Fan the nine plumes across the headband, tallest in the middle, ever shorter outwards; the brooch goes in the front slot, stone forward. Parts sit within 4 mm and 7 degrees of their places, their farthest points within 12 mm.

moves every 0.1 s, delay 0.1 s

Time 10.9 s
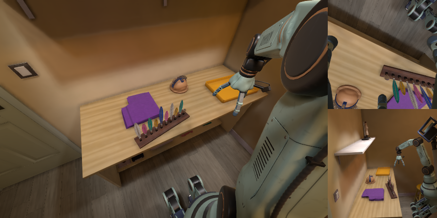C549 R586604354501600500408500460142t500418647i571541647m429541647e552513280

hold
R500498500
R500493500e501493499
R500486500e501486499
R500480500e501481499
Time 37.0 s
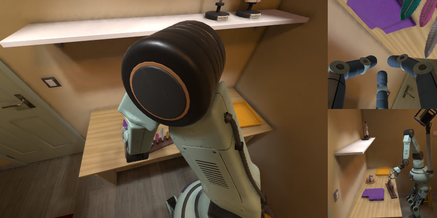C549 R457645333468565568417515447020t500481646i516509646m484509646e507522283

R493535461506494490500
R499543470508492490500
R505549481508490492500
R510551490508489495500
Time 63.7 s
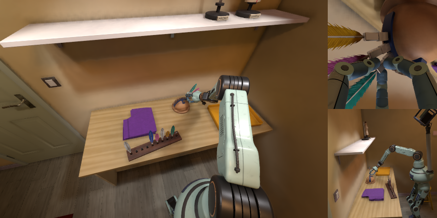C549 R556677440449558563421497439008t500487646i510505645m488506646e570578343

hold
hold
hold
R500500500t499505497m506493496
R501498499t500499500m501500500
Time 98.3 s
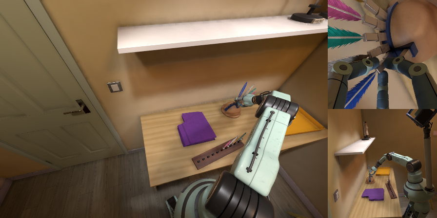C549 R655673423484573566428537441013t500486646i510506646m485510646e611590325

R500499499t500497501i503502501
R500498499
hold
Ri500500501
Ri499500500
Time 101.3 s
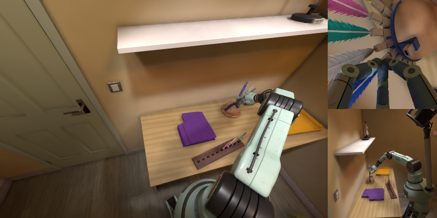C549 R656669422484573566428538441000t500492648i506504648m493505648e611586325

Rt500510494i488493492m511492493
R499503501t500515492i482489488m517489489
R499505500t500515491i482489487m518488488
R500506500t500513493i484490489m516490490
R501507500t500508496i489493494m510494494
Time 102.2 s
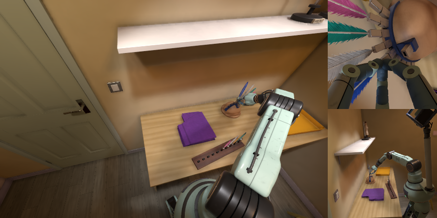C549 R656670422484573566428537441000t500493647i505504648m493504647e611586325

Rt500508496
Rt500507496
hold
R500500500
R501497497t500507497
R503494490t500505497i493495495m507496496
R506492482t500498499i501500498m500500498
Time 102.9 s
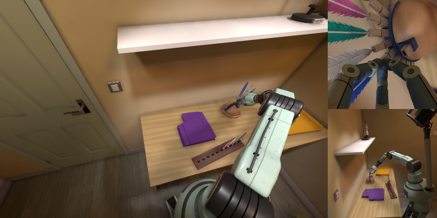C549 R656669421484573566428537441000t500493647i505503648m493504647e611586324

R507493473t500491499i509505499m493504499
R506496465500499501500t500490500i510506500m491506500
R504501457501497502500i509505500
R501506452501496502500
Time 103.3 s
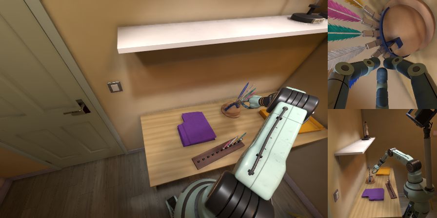C549 R658667410484573566428537441011t500485646i511506646m488506646e613576320

R499509448502495502500t500499500
R498509447502495502500
R497510448502496503500
R496510447502496503500
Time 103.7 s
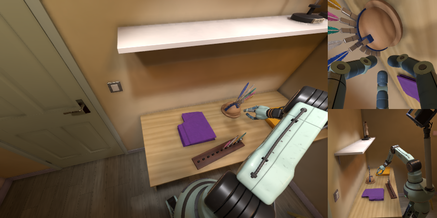C549 R658670388477571567431537438021t500482647i516509646m484509647e617569311

R495510448502496502500
R493510448502496501500
R491510449503497501500
R488511448503497502500
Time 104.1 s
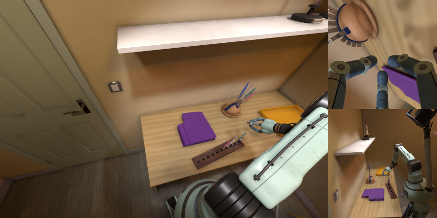C549 R655675365472568568434538435021t500482647i516509646m484509647e623565301

R483511450502497502500
R477511455502497501500
R469511459503497501500
R463512463503497502500
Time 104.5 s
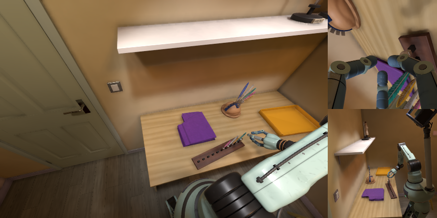C549 R647679344468564570435539435021t500482647i516509646m484509647e627563292

R460511467502497502500
R458510471502497501500
R461509476501497501500
R467508481501497501500
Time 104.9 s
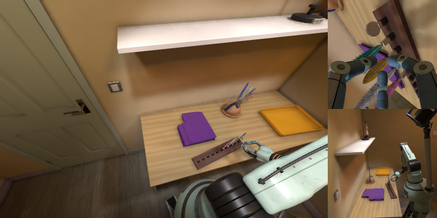C549 R630684329464560571437541434021t500482647i516509646m484509647e630563286

R475511492
R479517506
R485518513
R490515514
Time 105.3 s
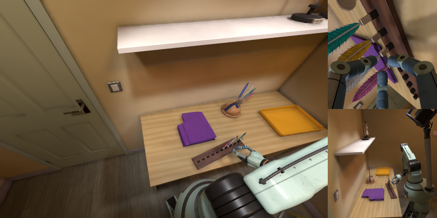C549 R618689326462559571438541433021t500482647i516509646m484509647e631567287

R496509509
R499504503
R500501500
hold
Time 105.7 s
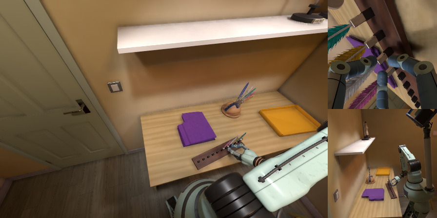C549 R615694330462559571439541433021t500482647i516509646m484509647e631571291

hold
R498502503
R496506507
R495507509
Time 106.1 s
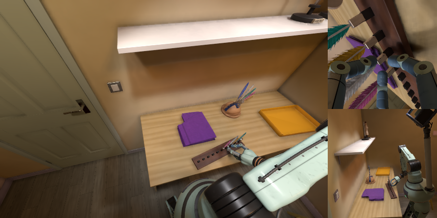C549 R615694331462559571439541433021t500482647i516509646m484509647e631571292

R496506509
R497504507
hold
hold
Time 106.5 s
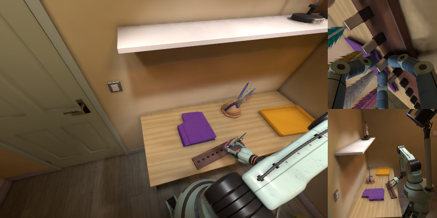C549 R613697334462559571439541432021t500482647i516509646m484510647e630574295

Rt500505500i496498500m504497500
hold
Rt500505500i496498500m504497500
Rt500503500i500501500m501500500
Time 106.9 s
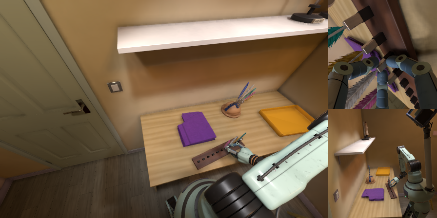C549 R613697334462559571439541433015t500485647i514508647m487508647e630574296

Rt500504498i495497497m506497497
Rt500507496i492495495m509495495
R500501500t500508496i491494496m510493495
Rt500508496m510493494
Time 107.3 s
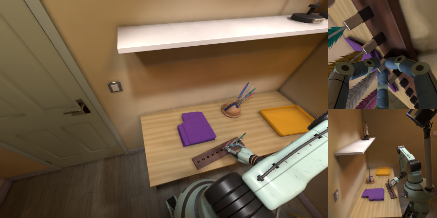C549 R613697334462559571439541433010t500487646i511507645m488508646e630574296

Ri493496497
Rt500509496m511493494
hold
Rm511492494
R500499500498501500500i493496496m511492493
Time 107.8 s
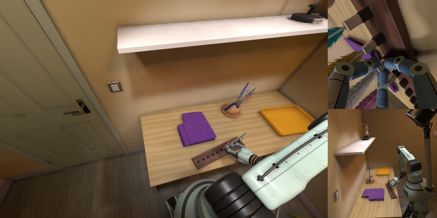C549 R613697334462559571439541433010t500487646i510506645m488507646e630574296

R500498500497502499500t500510495m512492493
R500496500497502498500
R500495499498501499500
R501494498502499501500t500508496i494496497m509492494
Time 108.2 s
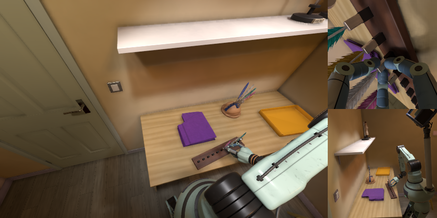C549 R613696334464562570438540433009t500488646i510506645m489508646e628571296

R501493498506497503500
R502493497507497503500
R502492496506498503500
R503487492504499502500i494497497m508491495
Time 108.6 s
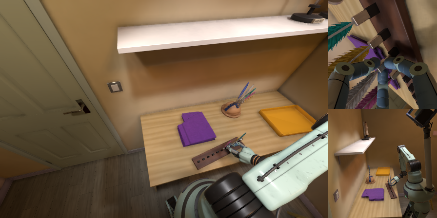C549 R614693333461557572438542433009t500488646i511506646m489508646e630571294

R505483488502499501500
R506484487
R505488490
R502494495
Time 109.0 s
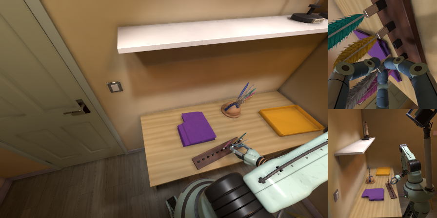C549 R616687329459554574439543434009t500488646i510506646m488507646e631567288

hold
hold
Ri495497497m509490494
hold
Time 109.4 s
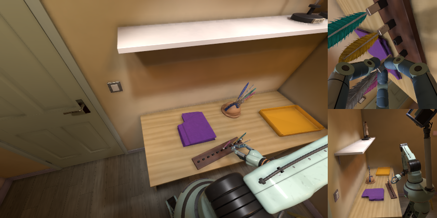C549 R616685327459554574439543434009t500488646i510506646m488507646e631566286

R502500501
R507498503
R515496505501501499500
R526494509501502498500
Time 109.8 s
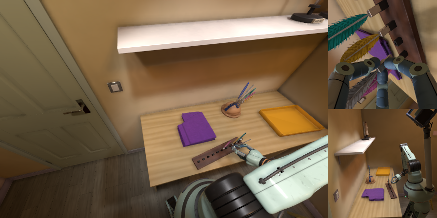C549 R617685328459554574439543434009t500487646i510506646m488507646e631566287

R536492514501502497500
R543490517501502496500
R546489520501503496500i496498498m509490494
R545489525500503496500
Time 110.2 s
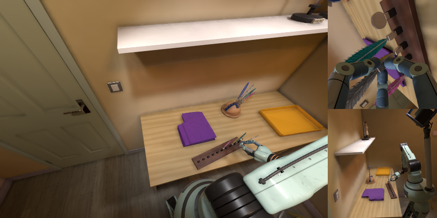C549 R632682333463554575439547436009t500487646i510506646m488507646e630565286

R539489530500503495500t499509495i495498497m510489493
R531489537500503495500t499510495i494497497m511488493
R522489543500504496500t499511494i492496496m512487491
R514489549500504496500t499512494
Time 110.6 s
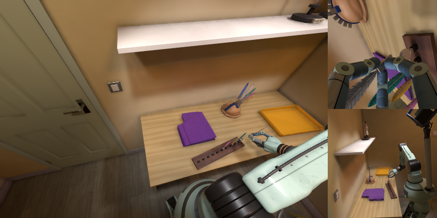C549 R649677346469556577440551438009t500487646i510506645m488507646e629565291

R507489550500503495500t499512494
R502489552500503495500t499511495m512488492
R499489552500504495500
R497490551501504495500
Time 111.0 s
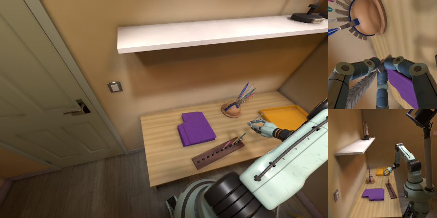C549 R654672368476558578440554441009t500487646i510506646m488507646e622564301

R495490551501504495500
R494490552500505496500
R493491551500505495500
R493492552501505495500
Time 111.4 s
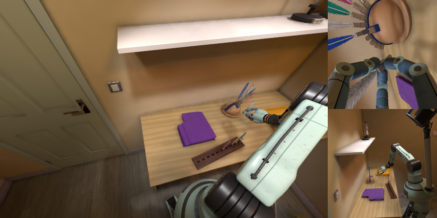C549 R652667390485559579440558445009t500487646i510506646m488507646e615564311

R492495550501504496500
R492502545500502497500
R492508538t499512494i493496496
R495511526
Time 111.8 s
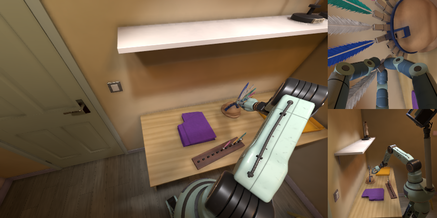C549 R649665412492560580441562448009t500487646i510506646m488507646e608568321

R498511514
R501506505t499510495i496498498m510489493
Rt499508496i498498499m508491495
Rt499509496
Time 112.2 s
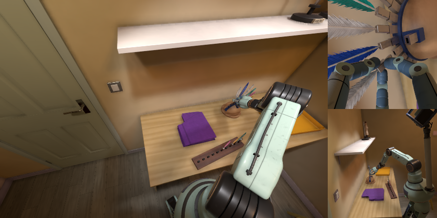C549 R648669420493560580441562448009t500487646i510506646m488507646e606574324

Rt499509495m510490493
R500501500t499509495
R499502500499500500500
R499504500
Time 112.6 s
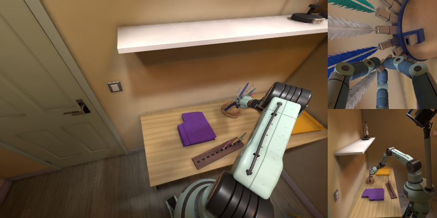C549 R648669420493559580441562448009t500487646i510506646m489507646e606574324

R500504500499499500500
R500504501499499500500
R501504501498499499500
hold
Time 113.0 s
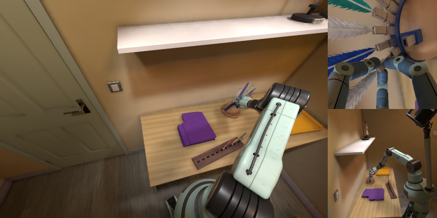C549 R648671420492561579442562447009t500487646i510506646m489507646e607575325

R500502500499500500500
R500503501498500500500
R501504501498499499500
R501505501498499499500
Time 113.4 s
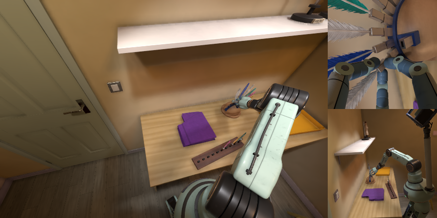C549 R648672420492563577442561445009t500487646i510506646m489507646e607576325

R501505501498499499500
R501505501498499500500
R501505501
R501505500499500500500
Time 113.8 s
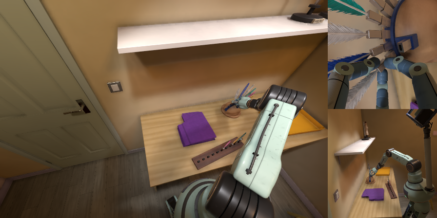C549 R649674420492565576444560442009t500487646i510506646m489507646e607578325

Rt499510495i496499498m510489493
R500502500t499511495i495499498m511489493
Rt499512495i494498497m512488492
Rt499512494m513488491
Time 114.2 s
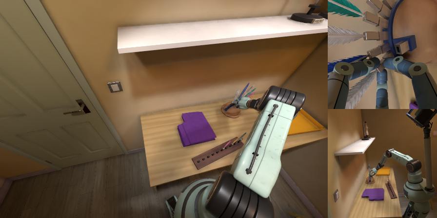C549 R649675420492565575444559442009t500487646i510505645m488506646e607579326

Rt499509496i495499498m509491494
R500500500t500503499i499500500m503498499
R500499499t500499500i501501500m499501500
Rt500498500i502501500m498501500
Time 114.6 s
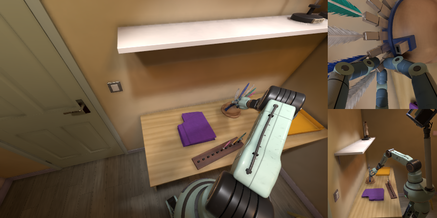C549 R649675420492565575444559442009t500486647i510505646m488506646e607579326

Rt500499499
hold
hold
hold
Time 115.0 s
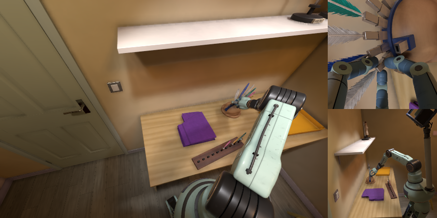C549 R649675420492566575444559442013t500484647i512506646m486507646e607579325

R501498495
R502495489
R503491482
R504489476t500498500i502501500m498501500
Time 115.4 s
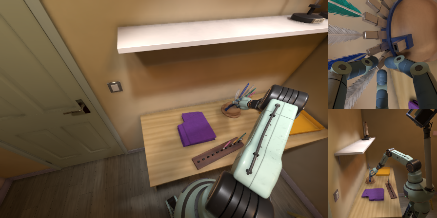C549 R649674418492566575444559442014t500484646i512506646m486507646e607577324

R505492468500499501500i503502500
R505497461500499503500i503503500m498502500
R505503454500499505500t500499500i503502501
R504508450500498507500
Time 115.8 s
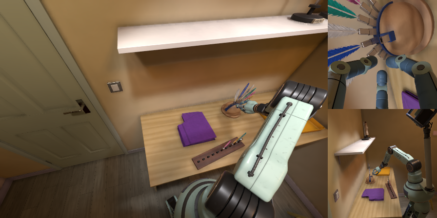C549 R651670404490565575444558442018t500482646i514508646m484508646e610568319

R504511449500497507500
R503512448500498506500
R502511447500498506500
R501510449500498506500
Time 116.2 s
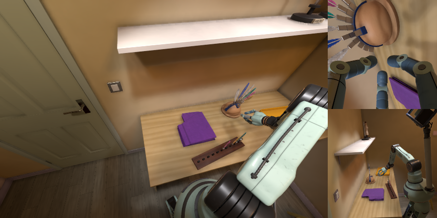C549 R652675382482564575440553440020t500482646i516509646m484509646e617566310

R498511449500498506500
R495512448500499506500
R490512449500499505500
R485511451500499505500
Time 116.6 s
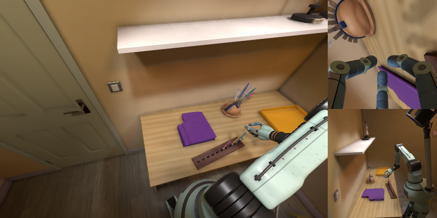C549 R651680360475562575437548439020t500482646i516509647m484509646e625566299

R479511453500499505500
R477510457500499505500
R478509463500499505500
R479509472500499504500
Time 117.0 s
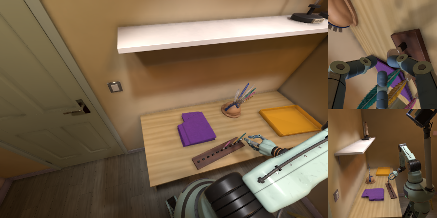C549 R643684339471559575434544439020t500482646i516509647m484509646e630567289

R482514489
R485519504
R489518511
R493513511
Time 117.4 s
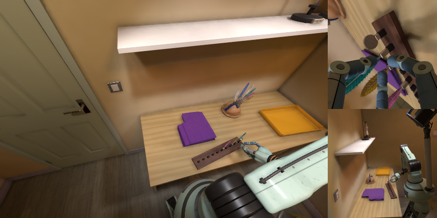C549 R635690333468558575433542439020t500482646i516509647m484509646e632570287

R497506506
hold
R500500500
hold
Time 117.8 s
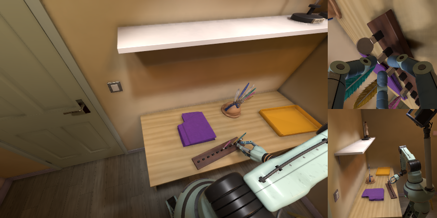C549 R633693336468558575433542439020t500482646i516509647m484509646e632573290

R499501501
R497504505501500501500
R495507510502500501500
R495507512
R496506510
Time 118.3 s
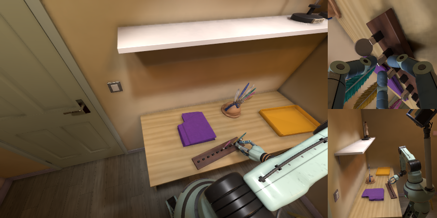C549 R632695338467557575433542439020t500482646i516509647m484509646e632576292

R497504506
hold
hold
hold
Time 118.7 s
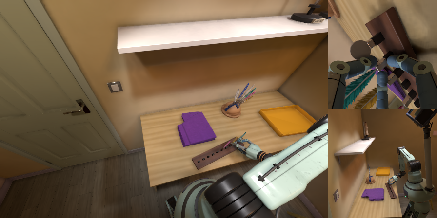C549 R631697341467557576433542439020t500482646i516509646m484509646e631577294

R500500501500500501500t500501500i497499499m502499499
R500500502t500505498i493496497m506496497
Rt500508497i489494495m510494495
Rt500509496i488493494m511493494
